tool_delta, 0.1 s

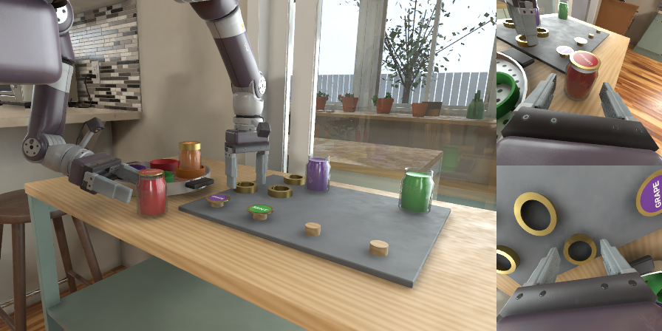R -1 210 776, -1 100 -1, -83 -1 -55, 74. L -221 194 648, 93 32 -21, -22 -1 -98, 79. Base. Camera 245, 0 22 98, 100 -2 0

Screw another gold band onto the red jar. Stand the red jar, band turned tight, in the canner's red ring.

R500500506500500500500 L506501523500500500500 B500500500
